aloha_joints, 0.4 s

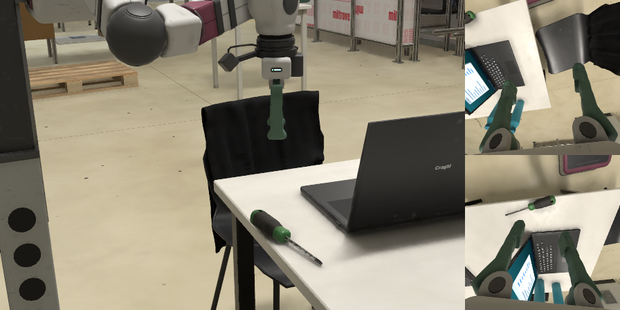R joints -5 64 126 67 -99 55, 323 -417 208, 1 3 -100, 41 91 3, 62. L joints 94 -6 25 -161 111 -149, 521 -76 392, 0 0 -100, 0 100 0, 100. Torso joints 825. Camera -126 -1387 505, 33 89 -31, 93 -36 -4
[1.639, -0.107, 0.444, -2.817, 1.937, -2.597, 1.00, -0.089, 1.123, 2.193, 1.173, -1.732, 0.960, 0.62, 0.825]

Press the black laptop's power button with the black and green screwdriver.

[1.640, -0.106, 0.443, -2.817, 1.937, -2.597, 1.00, -0.107, 0.950, 2.123, 0.997, -1.761, 1.135, 0.62, 0.825]
